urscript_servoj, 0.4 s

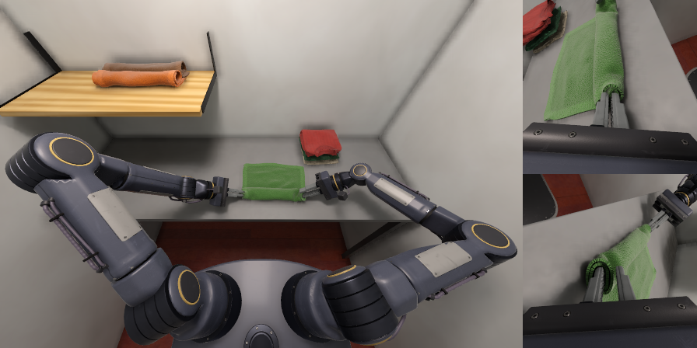R joints 69 68 72 102 -33 58 -155, 434 -179 842, 0 83 -56, 30 53 79, 18. L joints 24 40 13 120 65 29 170, 439 91 830, 26 -77 -59, -84 12 -53, 4. Torso joints 461. Base. Head 0 52. Camera 48 -1 1468, 61 0 -79, 0 -100 0
servoj([1.2130, 1.1939, 1.2602, 1.7823, -0.5717, 1.0183, -2.6989]) # right
rq_move(213) # right
servoj([0.4222, 0.6916, 0.2310, 2.0859, 1.1380, 0.5086, 2.9685]) # left
rq_move(247) # left
set_torso([0.461])
set_base([0.000, 0.000, 0.0000])
set_head([-0.0004, 0.9082])

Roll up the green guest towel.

servoj([1.2126, 1.1841, 1.2376, 1.7804, -0.5533, 1.0053, -2.6425]) # right
rq_move(223) # right
servoj([0.4214, 0.6917, 0.2306, 2.0859, 1.1384, 0.5080, 2.9706]) # left
rq_move(255) # left
set_head([0.0023, 0.9064])
